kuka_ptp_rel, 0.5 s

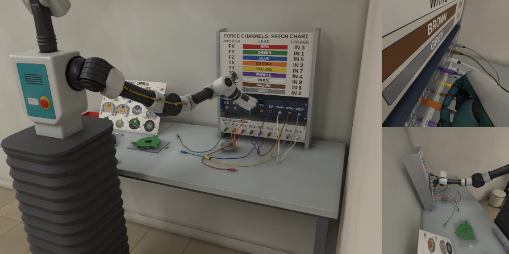R joints 49 25 44 -15 -60 89, 633 -578 170, 48 1 -87, 1 -100 0, 0, tips 17 37 106, 19 53 108, 7 45 63, -10 43 56, -22 42 51. Torso joints 439. Base. Camera -931 -997 736, 84 40 -36, 42 -91 -5

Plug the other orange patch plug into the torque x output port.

PTP_REL {A1 -0.89, A2 0.27, A3 1.53, A4 0.50, A5 -0.63, A6 0.08}
SET_thumb({thumb_x -1.1, thumb_y -5.0, thumb_z 2.9})
SET_index({index_x -1.0, index_y 5.1, index_z 3.6})
SET_middle({middle_x 0.0, middle_y -0.1, middle_z 1.1})
SET_ring({ring_x 0.1, ring_y -0.3, ring_z 0.5})
SET_base({forward 0.2, left 0.1, turn_left -0.01})
